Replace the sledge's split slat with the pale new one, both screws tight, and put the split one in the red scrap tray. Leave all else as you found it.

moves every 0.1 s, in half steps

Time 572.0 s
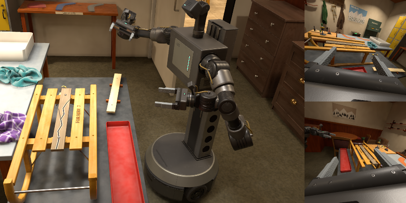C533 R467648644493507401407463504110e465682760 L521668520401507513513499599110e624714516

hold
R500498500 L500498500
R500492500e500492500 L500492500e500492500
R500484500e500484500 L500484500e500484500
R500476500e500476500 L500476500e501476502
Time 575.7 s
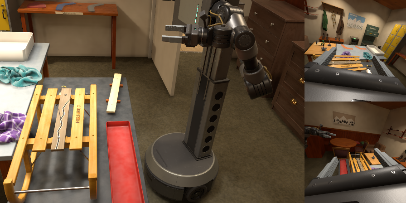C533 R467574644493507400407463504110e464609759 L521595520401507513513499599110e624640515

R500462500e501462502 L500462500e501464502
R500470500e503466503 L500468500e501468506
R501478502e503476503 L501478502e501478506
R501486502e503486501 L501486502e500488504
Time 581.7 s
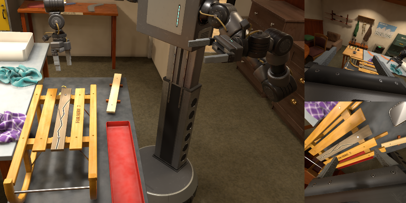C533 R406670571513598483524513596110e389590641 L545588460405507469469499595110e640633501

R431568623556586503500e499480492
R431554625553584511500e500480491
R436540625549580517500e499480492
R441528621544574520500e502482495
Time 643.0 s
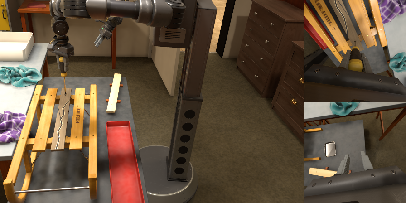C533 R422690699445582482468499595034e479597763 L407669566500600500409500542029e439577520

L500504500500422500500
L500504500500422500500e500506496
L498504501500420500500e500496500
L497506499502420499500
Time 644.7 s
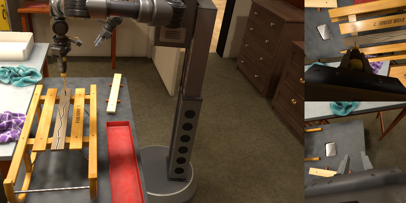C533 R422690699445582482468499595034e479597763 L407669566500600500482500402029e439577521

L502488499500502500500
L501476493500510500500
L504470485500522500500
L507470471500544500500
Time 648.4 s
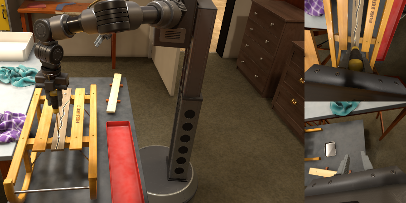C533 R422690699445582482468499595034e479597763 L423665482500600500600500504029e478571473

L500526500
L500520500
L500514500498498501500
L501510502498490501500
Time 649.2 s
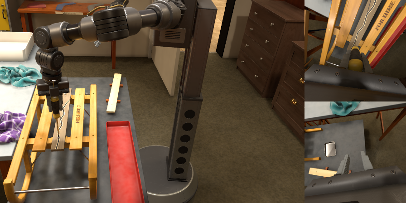C533 R422690699445582482468499595034e479597763 L422670482500600500589500545029e477577472

L500502500501390502500
L501502502501382502500e502506499
L500502500501380502500
L498502501500382500500
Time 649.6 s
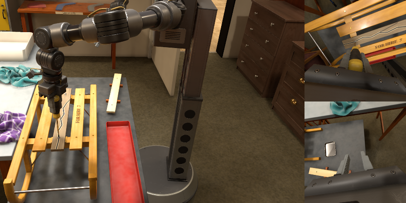C533 R422690699445582482468499595034e479598763 L423670483500600500526500597029e478578472

L498504501500388500500
L500504500501428502500
hold
L500502500501496502500
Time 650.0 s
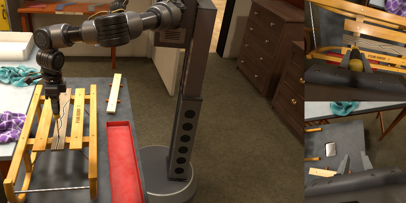C533 R422690699445582482468499595034e479598763 L423671483500600500484500599029e478581471

hold
L497502499500494500500
L498502501500458500500
L500504500500416500500
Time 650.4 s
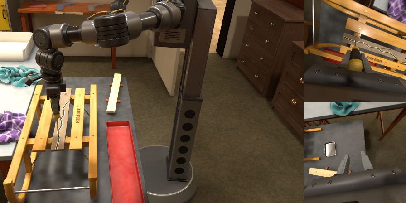C533 R422690699445582482468499595034e479598763 L422671483501600500464501593029e478581471

L500504500501396502500e502502499
L499504498501390502500e502496499
L499504498501390502500
L497504499500388500500e500506500
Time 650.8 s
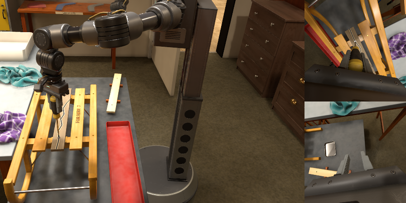C533 R422690699445582482468499595034e479598763 L423671483500600500409500541029e478581471

L497504499500390500500e500496500
L500504500500392500500
L500504500500390500500e503504497
L499504498500388500500e500500500
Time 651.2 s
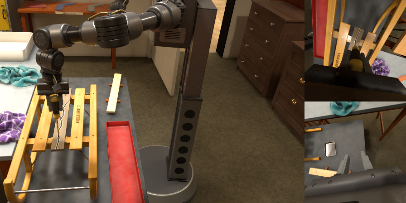C533 R422690699445582482468499595034e479597763 L422671483500600500407500464029e478582471

L499504498500390500500e498494501
L500504500500390500500
L500504500500390500500e503504497
L501504497500390500500e502496499
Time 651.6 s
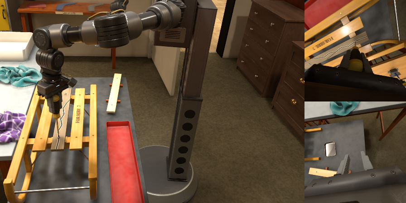C533 R422690699445582482468499595034e479597763 L422671483500600500460500409029e478581471

L501504497500390500500
L501504497500390500500
L499504498500390500500e498498501
L501504497502398499500
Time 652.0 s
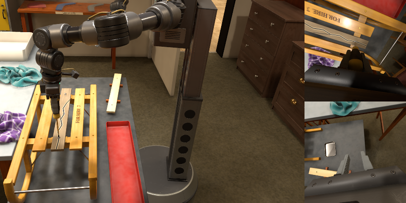C533 R422690699445582482468499595034e479597763 L422671483500600500536500407029e478581471

L502504499500432500500
hold
hold
hold
L500496500502504499500
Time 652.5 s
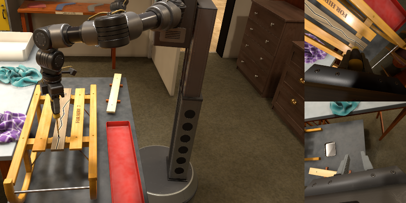C533 R422690699445582482468499595034e479597763 L422671483500600500554500416029e478581471

L500488500502514499500
L500488500500554500500e499482503
L501494502500594500500
L501498502500614500500
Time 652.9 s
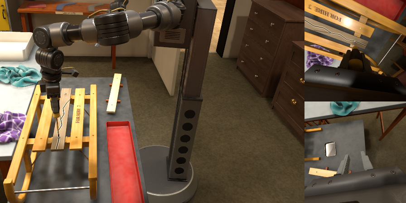C533 R422690699445582482468499595034e479598763 L422669482500600500522500402029e478579471

L500498500500620500500
L499500498500620500500e495486504
L500500500500620500500
L500498500498620501500
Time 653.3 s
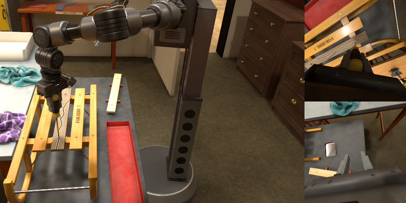C533 R422690699445582482468499595034e479597763 L422669482500600501440501420029e478577472

L501498502498622501500
L501498502500622500500e497486503
L503500501500620500500
L500500500500618500500
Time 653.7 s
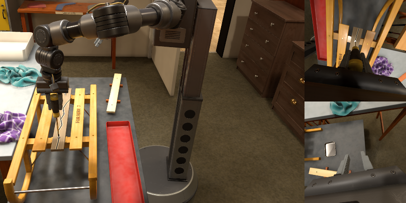C533 R422690699445582482468499595034e479597763 L422669483500600500400500494029e477574473

L502500499500620500500e500504500
L499498498500620500500
L502498499500620500500
L500498500500620500500e503506497
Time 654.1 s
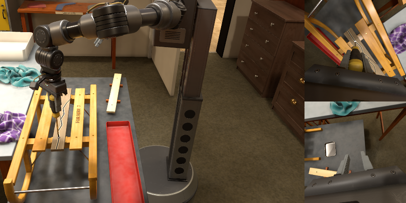C533 R422690699445582482468499595034e479597763 L422669482500600500430500571029e477574473

L501500502500622500500
L502500499500620500500
L500500500500620500500e500500500
L500498500500620500500
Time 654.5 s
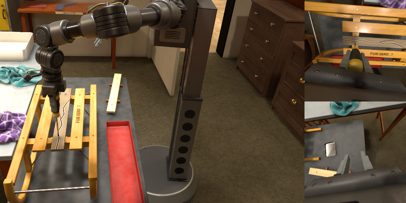C533 R422690699446582482468499595034e479597763 L422669483500600500509500600029e477575473

L500500500500620500500
L500498500500622500500e500500500
L500500500500612500500
L502506499500572500500
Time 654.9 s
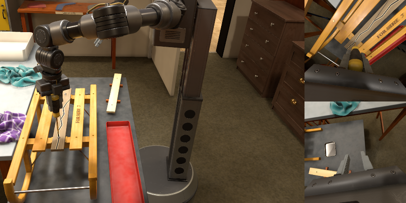C533 R422690699445582482468499595034e479597763 L422669482500600500581500559029e477575472

L500512500500520500500
L502510499500456500500
L500506500500408500500
L500504500501386502500
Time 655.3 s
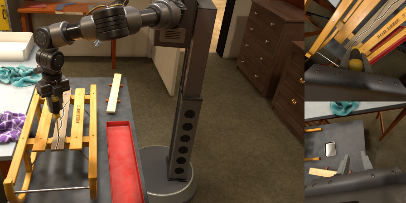C533 R422690699445582482468499595034e479597763 L422670482500600500567500574029e477577472

L500504500501378502500
L500504500501376502500e500508500
L498504501501376502500
L498504501500380500500
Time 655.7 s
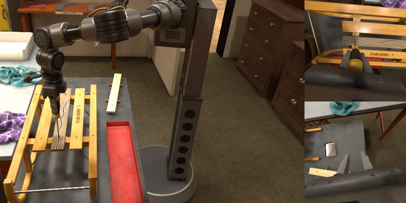C533 R422690699445582482468499595034e479597763 L423670483500600500487500599029e477578472

L497504499501378502500e500510500
L499504498501378502500
L499504498501378502500
L499504498501378502500
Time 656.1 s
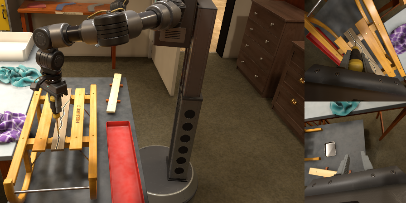C533 R422690699445582482468499595034e479597763 L422670483500600500416500554029e478581471

L499504498500378500500e500498500
L500504500500378500500
L500504500500378500500
L500504500500378500500e499500503
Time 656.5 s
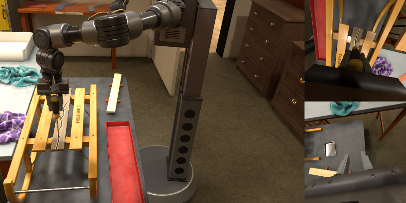C533 R422690699445582482468499595034e479597763 L422670483500600500404500470029e478582471

L499504498500378500500
L499504498500380500500e500500500
L499504498500378500500e500494500
L499504498500378500500
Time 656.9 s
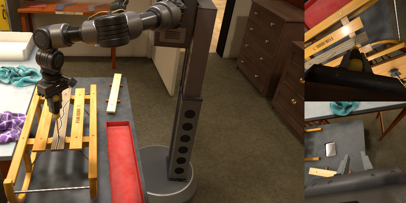C533 R422690699445582482468499595034e479597763 L422670483500600500460500408029e478581471

L500504500500376500500
L500504500500376500500e500500500
L502504499500386500500
L502504499500428500500
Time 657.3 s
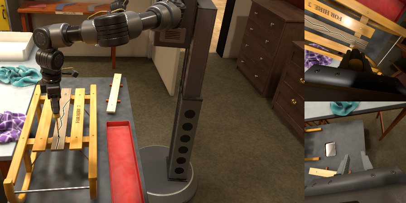C533 R422690699445582482468499595034e479597763 L422670483500600499543500410029e478581471

L502504499502470499500
hold
hold
L500496500500504500500
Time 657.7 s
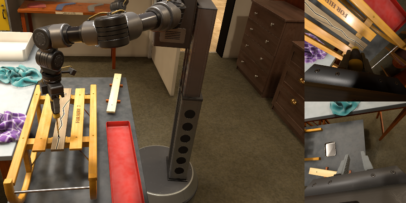C533 R422690699445582482468499595034e479597763 L422670482500600500555500416029e478581471

L500488500500516500500
L500488500500554500500e497486503
L501496502500594500500e497482503
L501500502500616500500
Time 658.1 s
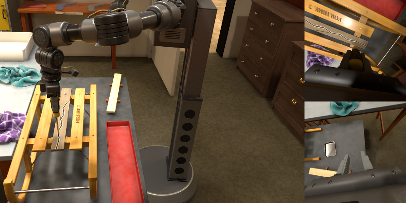C533 R422690699445582482468499595034e479597763 L422669482500600500522500402029e478579471

L500498500500620500500
L500498500500620500500
L500500500500620500500e497484503
L500500500500620500500
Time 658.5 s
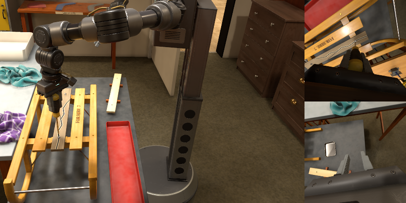C533 R422690699445582482468499595034e479597763 L422669483500600500440500420029e478577472

L500498500500620500500
L501498502498622501500
L500498500498620501500
L502500499500622500500
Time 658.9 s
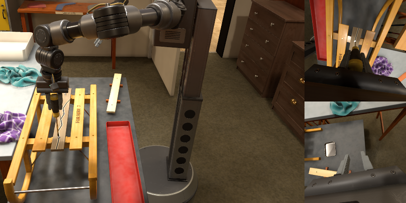C533 R422690699445582482468499595034e479597763 L422669483500600500400500494029e477575472

L500500500500620500500
L500498500500620500500e500502500
L500498500500620500500
L502500499500620500500e503508497
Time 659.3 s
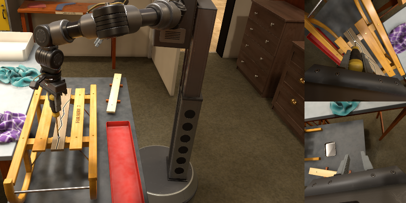C533 R422690699445582482468499595034e479598763 L422669483500600500430500572029e477574473

L502500499500620500500
L502500499500620500500
L500500500500620500500e500500500
L500498500500620500500
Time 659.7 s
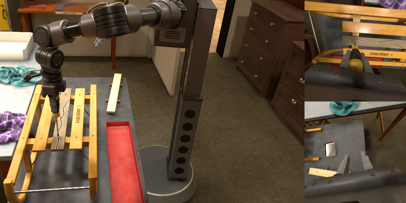C533 R422690699445582482468499595034e479597763 L422669482500600500509500600029e477574473

L502500499500622500500
L500498500500620500500e500502500
L500500500500612500500
L500506500500572500500
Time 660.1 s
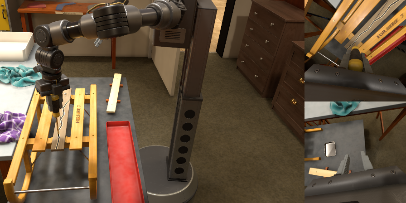C533 R422690699445582482468499595034e479597763 L422669482500600500581500559029e477575472

L500510500500520500500
L500510500500456500500
L501506502500408500500
L500504500501384502500
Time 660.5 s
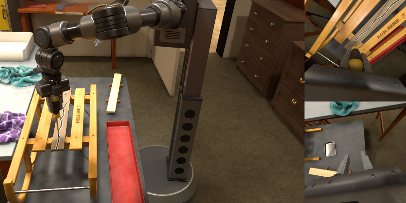C533 R422690699445582482468499595034e479597763 L422670483500600499567500574029e477576473

L500504500501378502500
L500504500501378502500e505508496
L500504500501376502500
L500504500501378502500
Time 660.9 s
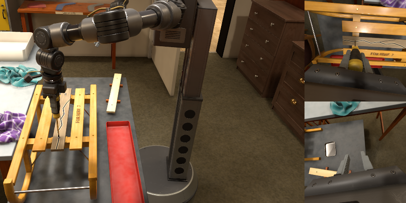C533 R422690699445582482468499595034e479597763 L423670483500600500488500599029e478578472

L498504501500376500500e503510497
L497504499500376500500
L497504499500376500500
L499504498501376502500e504506498
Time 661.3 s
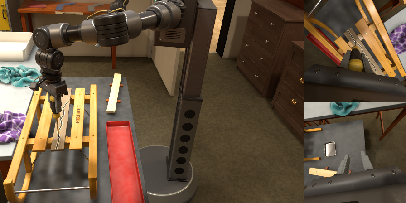C533 R422690699445582482468499595034e479597763 L422670483501600500416501555029e478581472

L499504498501376502500e504498498
L499504498501378502500
L500504500500378500500e500502500
L499504498500378500500e500496500
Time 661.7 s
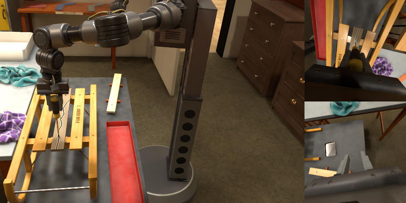C533 R422690699445582482468499595034e479597763 L422670483500600500404500471029e478581471

L499504498500378500500
L500504500500378500500
L500504500500376500500e500498500
L499504498500378500500
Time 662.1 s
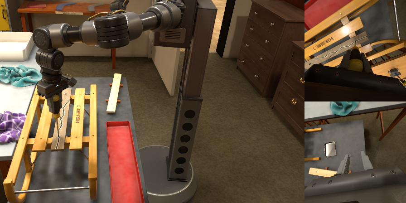C533 R422690699445582482468499595034e479597763 L422670483500600500460500408029e478581471

L499504498500378500500e500498500
L500504500500380500500e500498500
L502504499500384500500
L502504499500426500500
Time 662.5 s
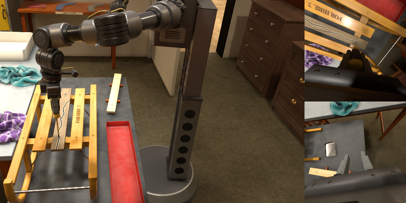C533 R422690699445582482468499595034e479597763 L422670483500600499543499410029e478581471

hold
L502504499502496499500
hold
L500504500
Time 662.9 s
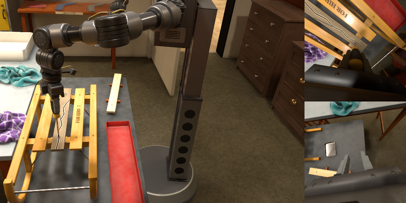C533 R422690699445582482468499595034e479597763 L422670482500600500555500416029e478581471

hold
L500496500500504500500
L502488499500514500500
L500488500502554499500
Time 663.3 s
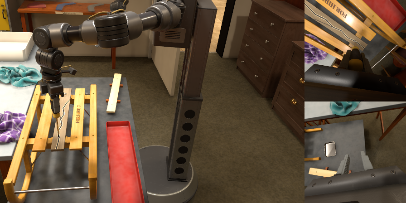C533 R422690699446582482468499595034e479597763 L422669482500600500552500414029e478581471

L500494500500596500500e497484503
L501500502500618500500
L501498502500620500500
L500498500500618500500e497486503
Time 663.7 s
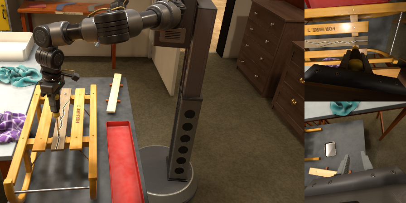C533 R422690699445582482468499595034e479597763 L422669483500600500479500402029e478578472

L500500500500620500500
L500500500500620500500
L500500500500620500500
L500498500500620500500e497484503
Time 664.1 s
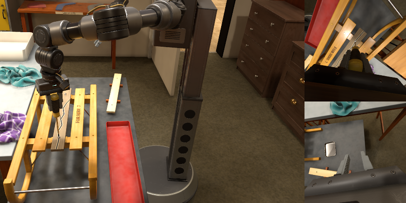C533 R422690699445582482468499595034e479597763 L422669483500600500412500452029e477576472

L500498500498620501500
L500498500498622501500e502496499
L503500501500620500500
L502500499500618500500e500504500
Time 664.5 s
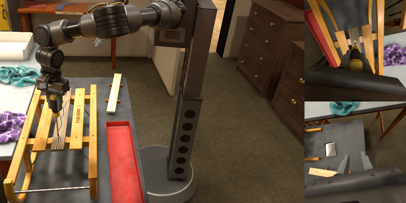C533 R422690699446582482468499595034e479597763 L422669483500600500407500536029e477575472

L500498500500620500500
L500500500500620500500
L500498500500620500500e498502501
L502498499500620500500
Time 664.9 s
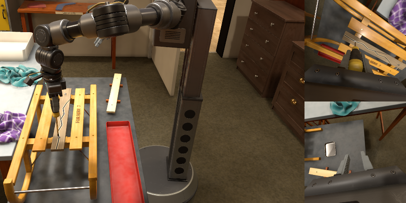C533 R422690699445582482468499595034e479597763 L422669483500600500466500594029e477574473

L502500499500620500500e503508497
L500500500500622500500
L500500500500620500500
L500498500500620500500e500502500
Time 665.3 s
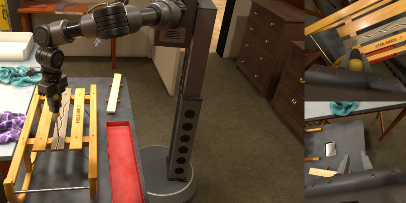C533 R422690699445582482468499595034e479597763 L422669482500600500550500587029e477574472

L501500502500612500500
L500506500500572500500
L500512500500522500500
L500510500500458500500
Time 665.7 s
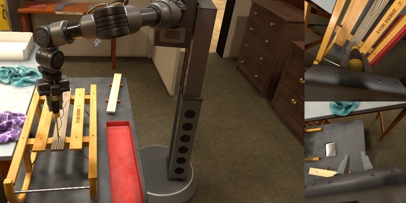C533 R422690699445582482468499595034e479597763 L423670482500600500586500550029e477575472

L498506501500408500500
L500504500502382499500
L500504500501378502500e506510495
L500504500501376502500
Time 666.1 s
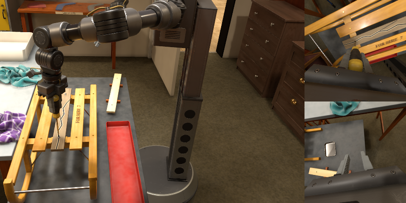C533 R422690699445582482468499595034e479597763 L422670483500600500531500595029e477578472

L500504500501376502500e505508496
L500504500501376502500
L500504500501376502500
L497504499500378500500
